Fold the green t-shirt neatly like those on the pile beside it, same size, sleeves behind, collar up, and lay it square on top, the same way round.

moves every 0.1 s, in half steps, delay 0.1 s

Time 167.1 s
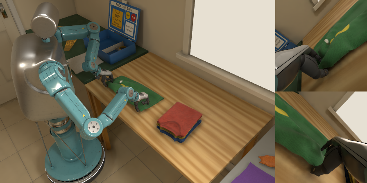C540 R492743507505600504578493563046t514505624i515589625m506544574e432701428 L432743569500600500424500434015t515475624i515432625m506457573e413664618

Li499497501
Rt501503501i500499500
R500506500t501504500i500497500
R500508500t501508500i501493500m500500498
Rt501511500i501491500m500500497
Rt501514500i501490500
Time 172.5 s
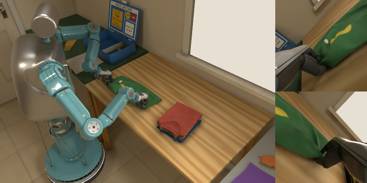C540 R493743507505600504578493563000t516537623i516558624m507545563e433701428 L432743569500600500424500434000t516461623i517445624m507455563e412664618

R504474502500496500500i501494498 L504474504502500498500
R504470502500496500500t500507499i501493498 L504472504
R506468502500496500500 L504470504502498498500
R504466502500496500500 L506468506502498498500
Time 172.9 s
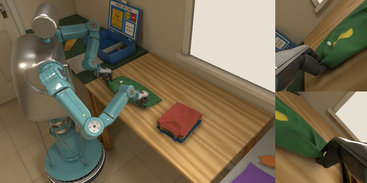C540 R493739507505600504576493564000t516537623i516557624m507545563e434699428 L433738570501600501424501434000t516461623i517445624m507455563e412661619

R506464502500496500500t500508498i501492498 L506464506502500498500
R506462502500496500500 L506462506502500498500e500468502
R506460502 L506460506502498498500
R506458502500498500500t501509497i502491497 L506458504504498498500
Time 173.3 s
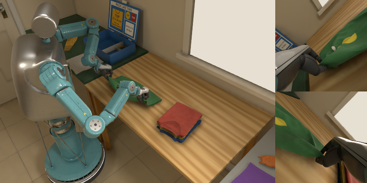C540 R494731507505600504574493567000t515538624i516558625m507545563e437696428 L434731571502600502425503434000t516461623i517445624m507455563e412656620

R508456503 L506458506504500498500
R508454503500498500500 L508456505502500498500
R508452503 L510454505502500498500
R508450503 L510450505504500498500
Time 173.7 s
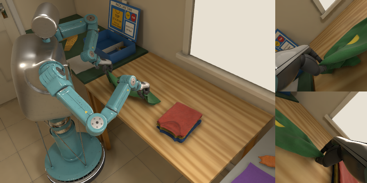C540 R496722508505600504574493567000t516538624i517557625m507545563e440694428 L436722572504600504426506433000t516461623i517445624m507455563e411650622

R510448503 L510448505504500496500e494460504
R510448503502500500500 L510450505e492446501
R512448501502500498500 L510448505502500498500e490438499
R512448501502500498500 L512446505502502498500e486446503
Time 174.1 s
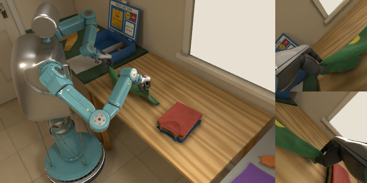C540 R498711509506600505573493568000t516538624i517557625m507545563e444690430 L438711574507600506426509434000t516461623i517444624m507455563e410642622

R512446503504500498500 L513446507502502498500e484460505
R510444503504500496500 L513446507502500498500e484466507
R510444503504502496500 L513446507502500498500e484466505
R510446503e513492507 L512446505502502498500e482464505
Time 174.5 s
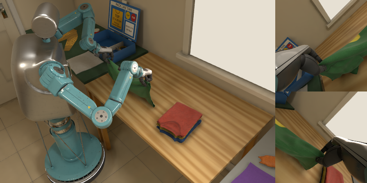C540 R500700509508599507573489567000t516538624i517557625m507545563e448686432 L441700575508599507425511434000t516461623i517444624m507455563e407632623

R512448503502502498500e519476511 L512446505502502498500e480456499
R512444503502500496500 L510444505502500498500e476444496
R510446501502500498500 L510446505502500498500e478454496
R510448501502500498500 L510448505502502498500
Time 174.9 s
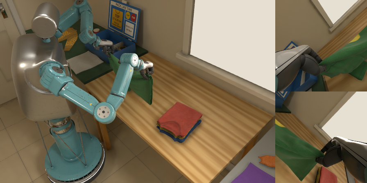C540 R503688510510599509574487566000t516538624i517557625m507545563e452681435 L443688576510599509425513435000t516461623i517444624m507455563e403623623

R508450503502502498500 L510450505502502496500
R506450504502502498500 L510450503504500496500
R508450501502500498500 L510450503
R508452501502500498500 L508452503502500498500
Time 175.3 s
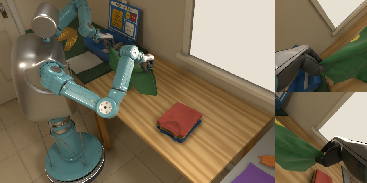C540 R505676510512599510574484566000t516538624i517557625m507545563e456675438 L446676577512599511425516436000t516461623i517444624m507455563e398616624

R506454504502500498500 L508454503502502498500
R506456504502502498500 L508456503
R506458502502502498500 L508458503502500498500e484478497
R506460502502500498500 L506462504502500498500
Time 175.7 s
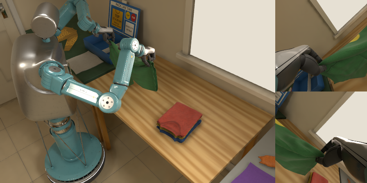C540 R506666511513598511574483565000t516538624i517557625m507545563e459671441 L448666578514598511425518437000t516461623i517444624m507455563e395612624

R506462502502500498500 L506464502502500498500
R506464502 L506464502
R504468500502500498500 L506468502502500498500
R502470502 L506470504
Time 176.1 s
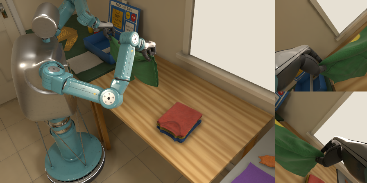C540 R508659511514598512574481565000t516538624i517557625m507545563e460667444 L449659579515598512425519437000t516461623i517444624m507455563e393610623

R504472502502502498500 L504472502
R504476502 L504476502500502498500
R502486500 L502486500
hold
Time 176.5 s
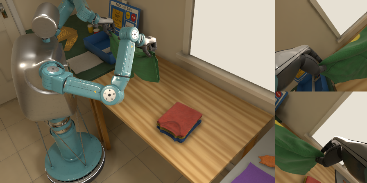C540 R508653512516598513574479564000t516538624i517557625m507545563e461664445 L450653579516598513425521437000t516461623i517444624m507455563e392608623

hold
hold
hold
hold
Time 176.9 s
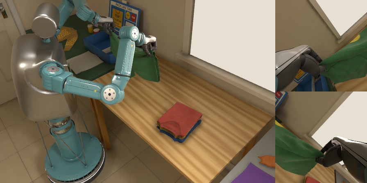C540 R508653511516598513574479564000t516538624i517557625m507545563e461664446 L450653579516598513425521438000t516461623i517444624m507455563e392608623

hold
hold
hold
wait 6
R506502506 L511500509
